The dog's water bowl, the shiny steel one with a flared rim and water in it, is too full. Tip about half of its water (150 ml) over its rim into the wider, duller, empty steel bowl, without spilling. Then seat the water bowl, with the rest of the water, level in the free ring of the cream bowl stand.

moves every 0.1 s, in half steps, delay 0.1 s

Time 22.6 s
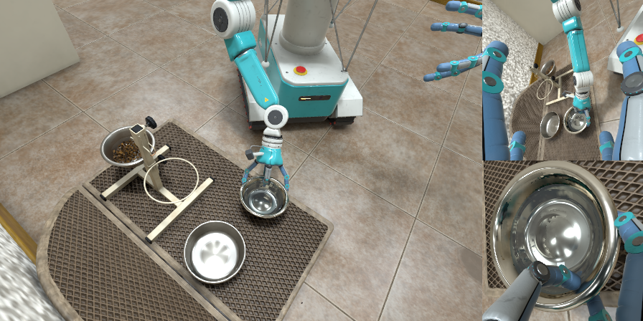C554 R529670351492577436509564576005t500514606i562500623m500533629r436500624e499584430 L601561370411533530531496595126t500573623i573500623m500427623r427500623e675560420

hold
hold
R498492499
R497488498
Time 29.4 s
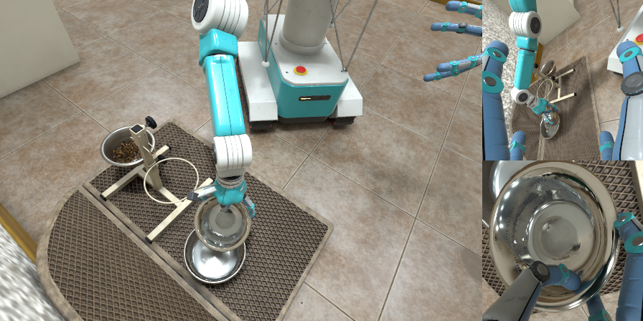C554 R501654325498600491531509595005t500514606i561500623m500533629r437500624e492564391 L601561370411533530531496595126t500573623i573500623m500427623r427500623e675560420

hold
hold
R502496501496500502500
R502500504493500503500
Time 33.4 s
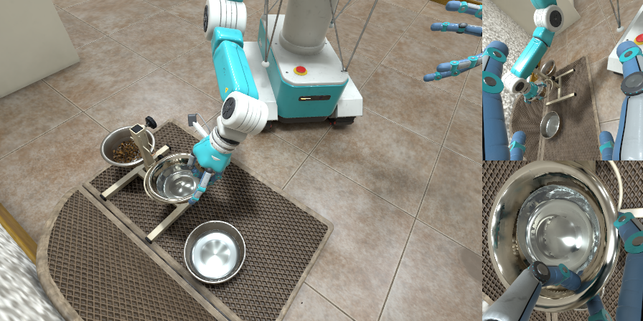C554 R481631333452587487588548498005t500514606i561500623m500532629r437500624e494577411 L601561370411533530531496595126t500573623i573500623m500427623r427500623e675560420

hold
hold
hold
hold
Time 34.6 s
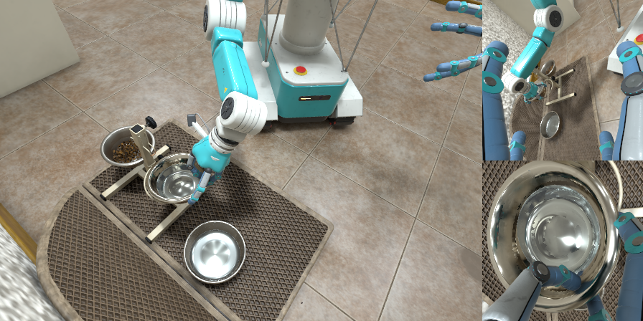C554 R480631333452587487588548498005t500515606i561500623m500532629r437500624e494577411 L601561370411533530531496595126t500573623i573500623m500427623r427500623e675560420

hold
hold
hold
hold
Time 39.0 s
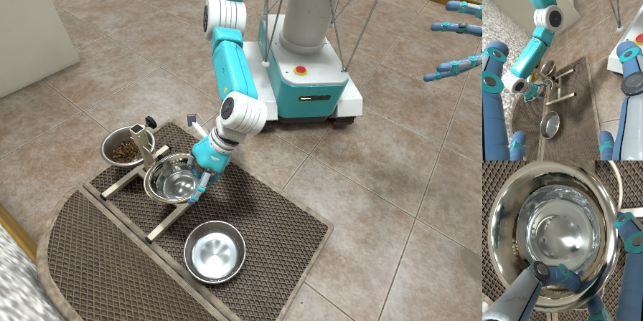C554 R480631333452587487588548498005t500514606i561500623m500532629r437500624e494577411 L601561370411533530531496595126t500573623i573500623m500427623r427500623e675560420

hold
hold
hold
hold
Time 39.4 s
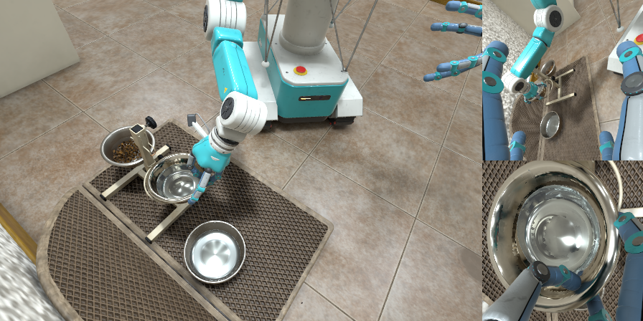C554 R480631333452587487588548498004t500515606i561500623m500532629r437500624e494577411 L601561370411533530531496595126t500573623i573500623m500427623r427500623e675560420

hold
hold
hold
hold
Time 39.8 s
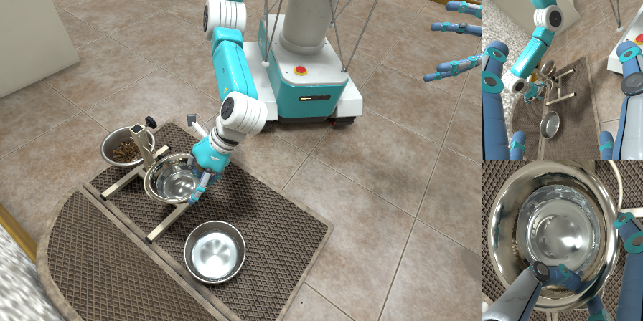C554 R480631333452587487588548498005t500514606i561500623m500532629r437500624e494577411 L601561370411533530531496595126t500573623i573500623m500427623r427500623e675560420

hold
hold
hold
hold
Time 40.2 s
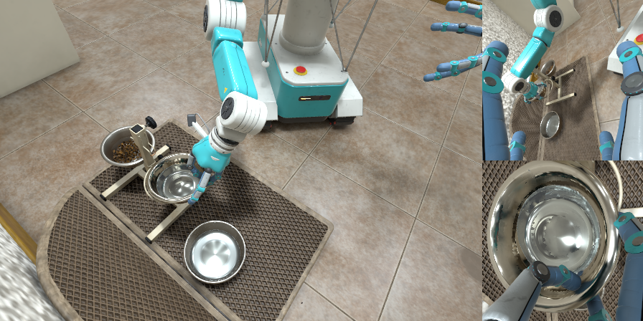C554 R480631333452587487588548498004t500515606i561500623m500532629r437500624e494577411 L601561370411533530531496595126t500573623i573500623m500427623r427500623e675560420

hold
hold
hold
hold
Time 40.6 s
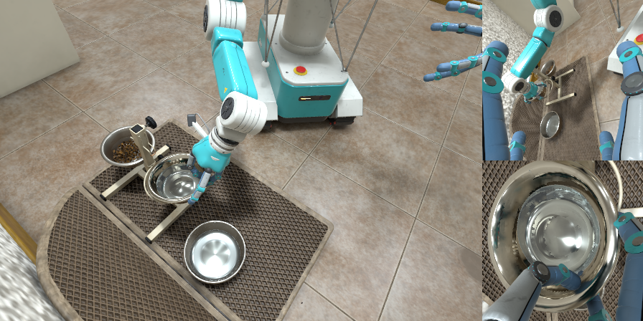C554 R480631333452587487588548498005t500514606i561500623m500532629r437500624e494577411 L601561370411533530531496595126t500573623i573500623m500427623r427500623e675560420

hold
hold
hold
hold
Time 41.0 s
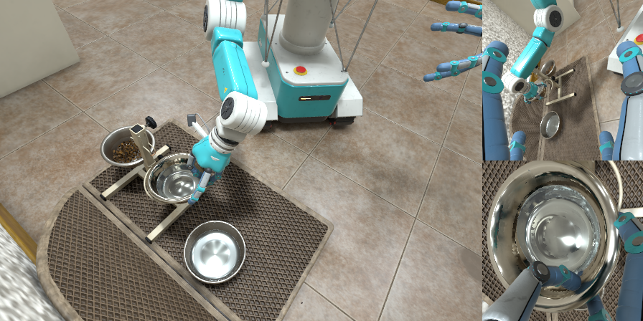C554 R480631333452587487588548498004t500515606i561500623m500532629r437500624e494577411 L601561370411533530531496595126t500573623i573500623m500427623r427500623e675560420

hold
hold
hold
hold
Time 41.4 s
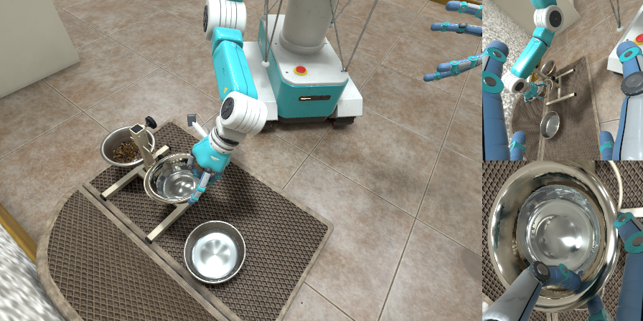C554 R480631333452587487588548498005t500514606i561500623m500532629r437500624e494577411 L601561370411533530531496595126t500573623i573500623m500427623r427500623e675560420

hold
hold
hold
hold
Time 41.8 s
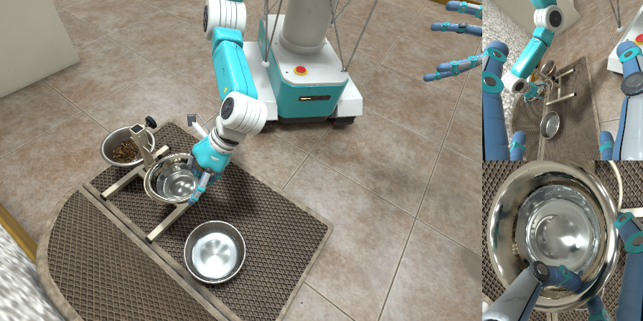C554 R480631333452587487588548498004t500515606i561500623m500532629r437500624e494577411 L601561370411533530531496595126t500573623i573500623m500427623r427500623e675560420

hold
hold
hold
hold
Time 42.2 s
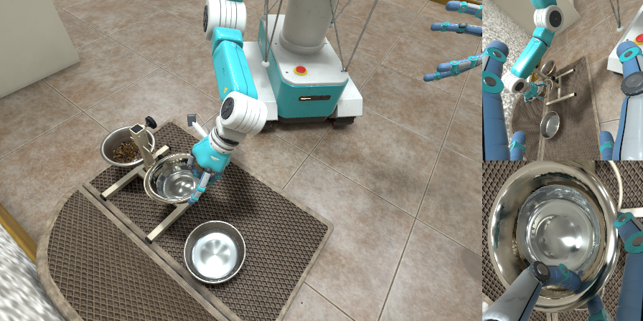C554 R480631333452587487588548498005t500514606i561500623m500532629r437500624e494577411 L601561370411533530531496595126t500573623i573500623m500427623r427500623e675560420

hold
hold
hold
hold
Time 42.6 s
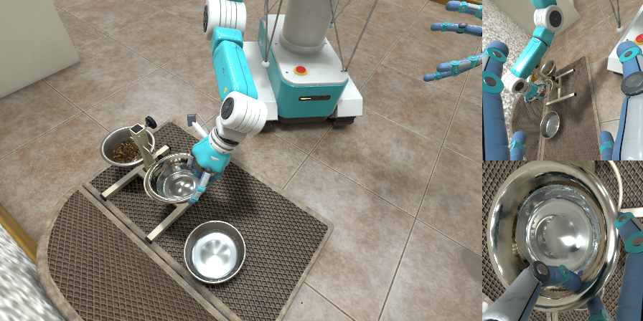C554 R480631333452587487588548498004t500515606i561500623m500532629r437500624e494577411 L601561370411533530531496595126t500573623i573500623m500427623r427500623e675560420

hold
hold
hold
hold
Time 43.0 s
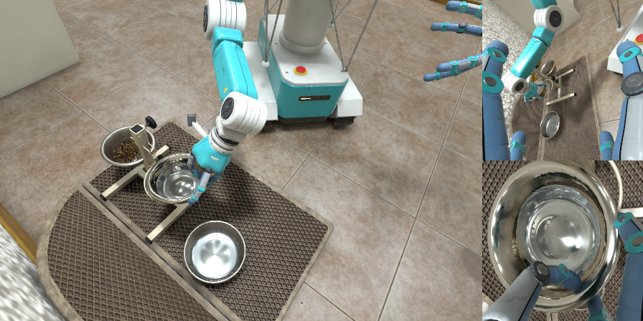C554 R480631333452587487588548498005t500514606i561500623m500532629r437500624e494577411 L601561370411533530531496595126t500573623i573500623m500427623r427500623e675560420

hold
hold
hold
hold
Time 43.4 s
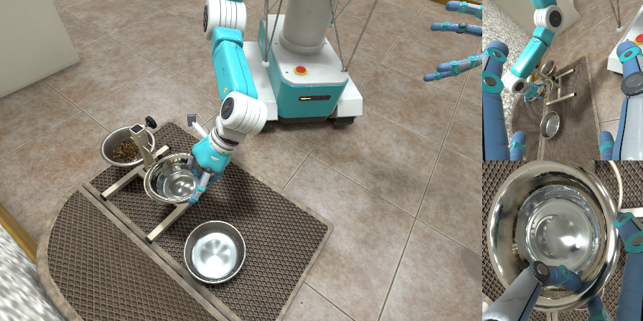C554 R480631333452587487588548498004t500515606i561500623m500532629r437500624e494577411 L601561370411533530531496595126t500573623i573500623m500427623r427500623e675560420

hold
hold
hold
hold
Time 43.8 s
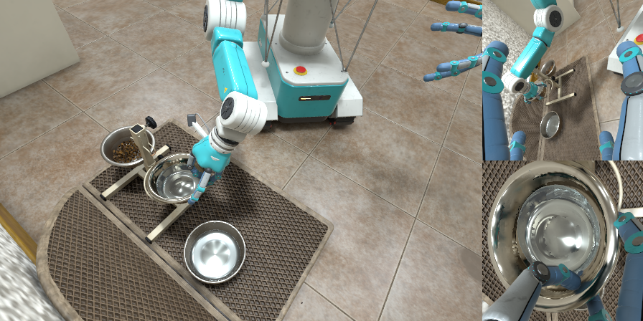C554 R480631333452587487588548498005t500514606i561500623m500532629r437500624e494577411 L601561370411533530531496595126t500573623i573500623m500427623r427500623e675560420

hold
hold
hold
hold
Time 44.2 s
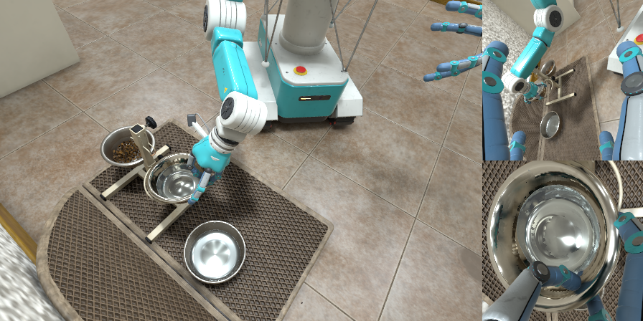C554 R480631333452587487588548498004t500515606i561500623m500532629r437500624e494577411 L601561370411533530531496595126t500573623i573500623m500427623r427500623e675560420

hold
hold
hold
hold
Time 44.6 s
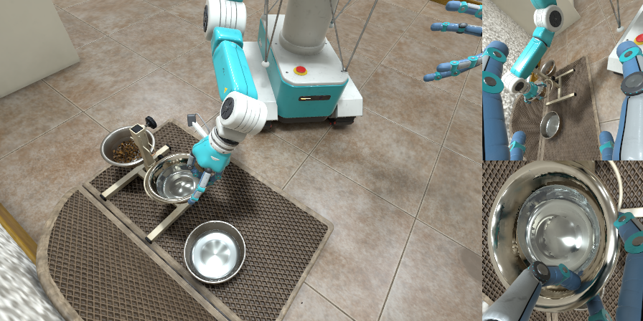C554 R480631333452587487588548498005t500514606i561500623m500532629r437500624e494577411 L601561370411533530531496595126t500573623i573500623m500427623r427500623e675560420

hold
hold
hold
hold
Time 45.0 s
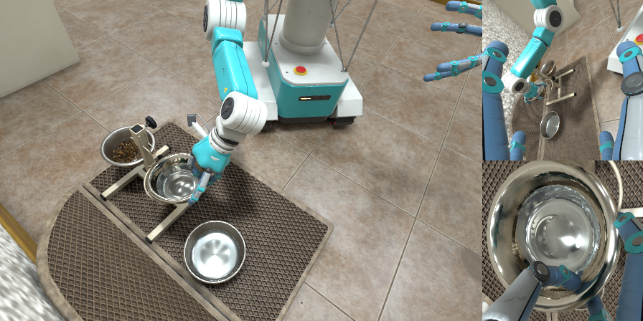C554 R480631333452587487588548498004t500515606i561500623m500532629r437500624e494577411 L601561370411533530531496595126t500573623i573500623m500427623r427500623e675560420

hold
hold
hold
hold
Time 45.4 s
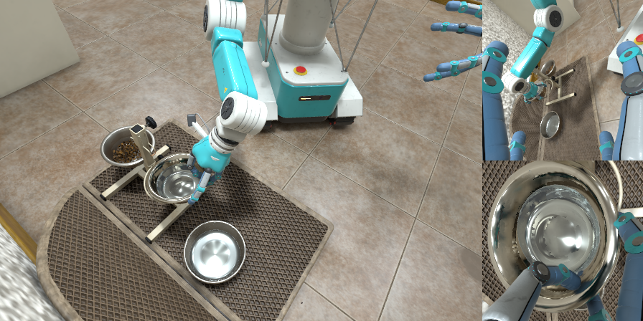C554 R480631333452587487588548498005t500514606i561500623m500532629r437500624e494577411 L601561370411533530531496595126t500573623i573500623m500427623r427500623e675560420

hold
hold
hold
hold
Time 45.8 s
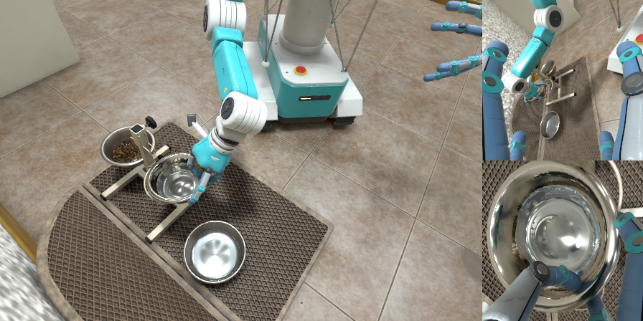C554 R480631333452587487588548498004t500515606i561500623m500532629r437500624e494577411 L601561370411533530531496595126t500573623i573500623m500427623r427500623e675560420

hold
hold
hold
hold
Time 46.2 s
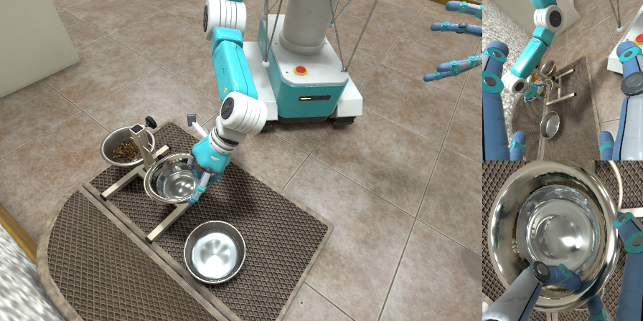C554 R480631333452587487588548498005t500514606i561500623m500532629r437500624e494577411 L601561370411533530531496595126t500573623i573500623m500427623r427500623e675560420

hold
hold
hold
hold
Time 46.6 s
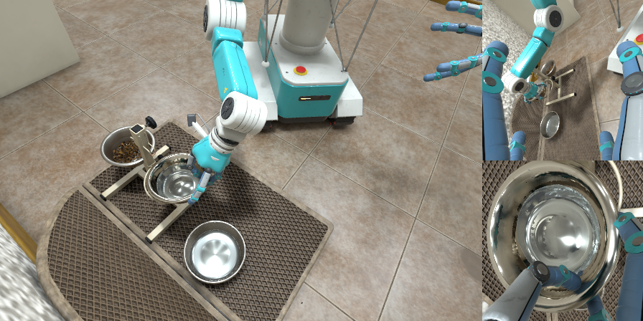C554 R480631333452587487588548498004t500515606i561500623m500532629r437500624e494577411 L601561370411533530531496595126t500573623i573500623m500427623r427500623e675560420

hold
hold
hold
hold
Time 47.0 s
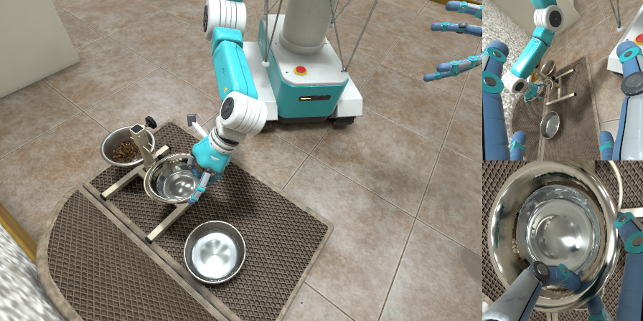C554 R480631333452587487588548498005t500514606i561500623m500532629r437500624e494577411 L601561370411533530531496595126t500573623i573500623m500427623r427500623e675560420

hold
hold
hold
hold
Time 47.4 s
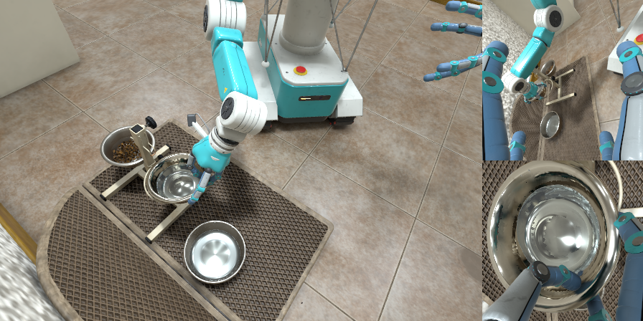C554 R480631333452587487588548498004t500515606i561500623m500532629r437500624e494577411 L601561370411533530531496595126t500573623i573500623m500427623r427500623e675560420

hold
hold
hold
hold
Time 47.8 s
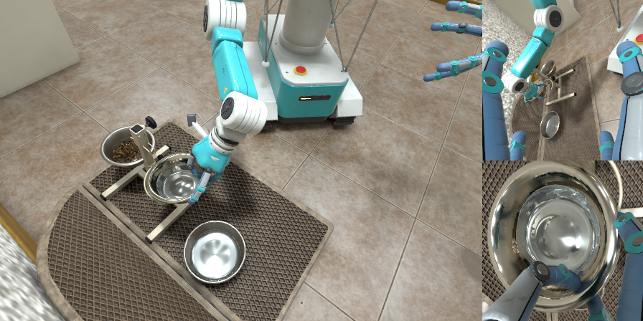C554 R480631333452587487588548498005t500514606i561500623m500532629r437500624e494577411 L601561370411533530531496595126t500573623i573500623m500427623r427500623e675560420

hold
hold
hold
hold
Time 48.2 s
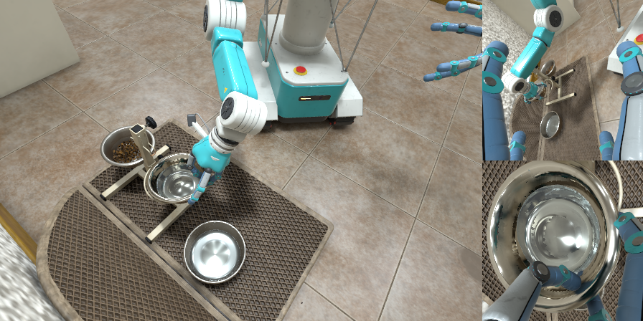C554 R480631333452587487588548498004t500515606i561500623m500532629r437500624e494577411 L601561370411533530531496595126t500573623i573500623m500427623r427500623e675560420

hold
hold
hold
hold
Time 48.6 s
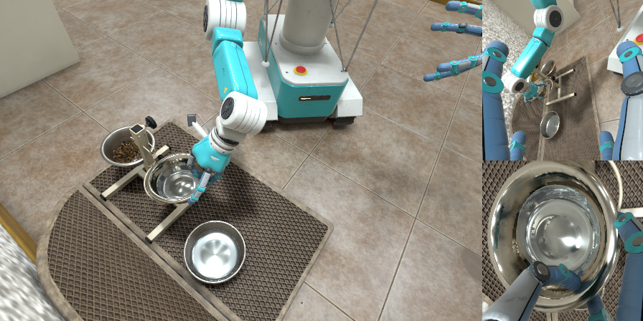C554 R480631333452587487588548498005t500514606i561500623m500532629r437500624e494577411 L601561370411533530531496595126t500573623i573500623m500427623r427500623e675560420

hold
hold
hold
hold
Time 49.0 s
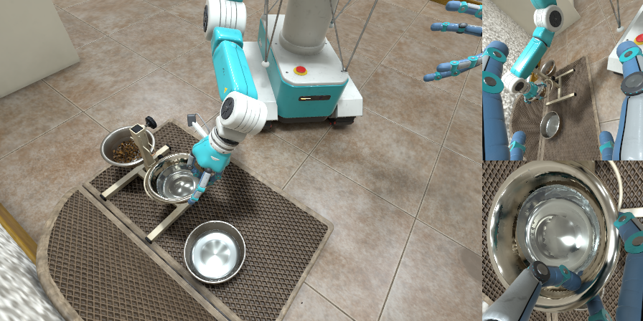C554 R480631333452587487588548498004t500515606i561500623m500532629r437500624e494577411 L601561370411533530531496595126t500573623i573500623m500427623r427500623e675560420

hold
hold
hold
hold
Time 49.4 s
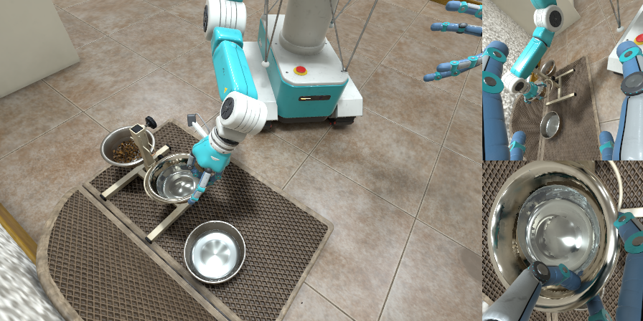C554 R480631333452587487588548498005t500514606i561500623m500532629r437500624e494577411 L601561370411533530531496595126t500573623i573500623m500427623r427500623e675560420

hold
hold
hold
hold
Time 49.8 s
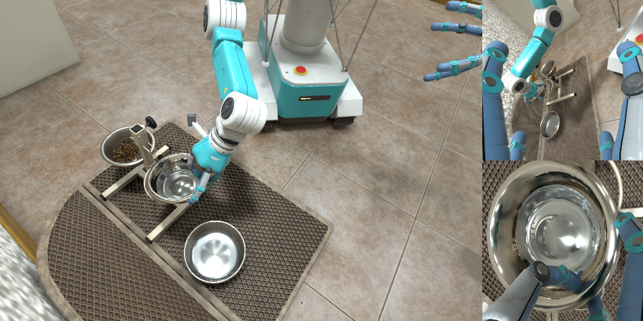C554 R480631333452587487588548498004t500515606i561500623m500532629r437500624e494577411 L601561370411533530531496595126t500573623i573500623m500427623r427500623e675560420

hold
hold
hold
hold
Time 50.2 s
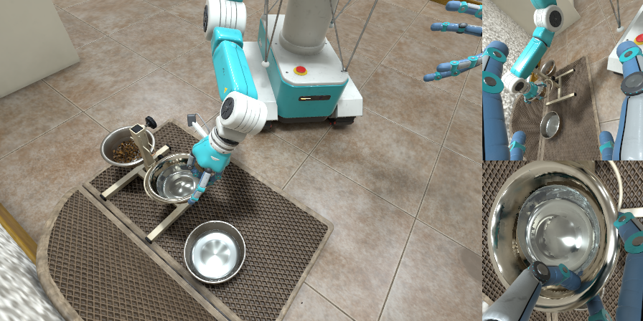C554 R480631333452587487588548498005t500514606i561500623m500532629r437500624e494577411 L601561370411533530531496595126t500573623i573500623m500427623r427500623e675560420

hold
hold
hold
hold
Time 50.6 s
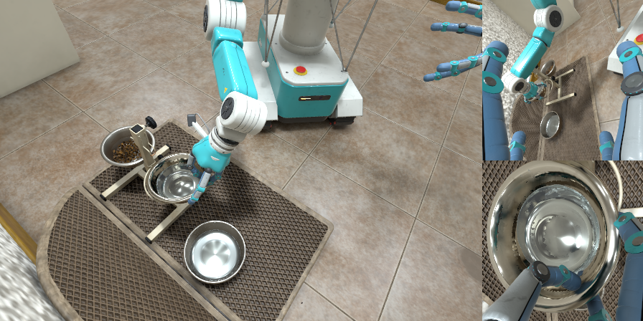C554 R480631333452587487588548498004t500515606i561500623m500532629r437500624e494577411 L601561370411533530531496595126t500573623i573500623m500427623r427500623e675560420

hold
hold
hold
hold
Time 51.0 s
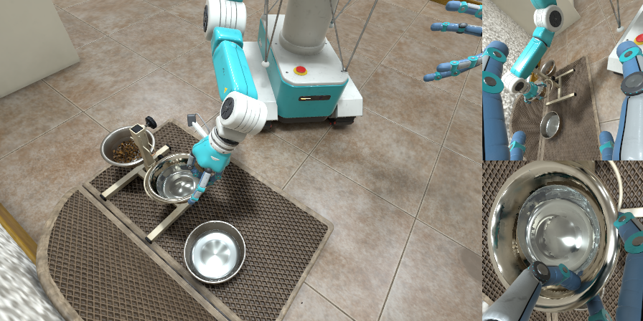C554 R480631333452587487588548498005t500514606i561500623m500532629r437500624e494577411 L601561370411533530531496595126t500573623i573500623m500427623r427500623e675560420

hold
hold
hold
hold
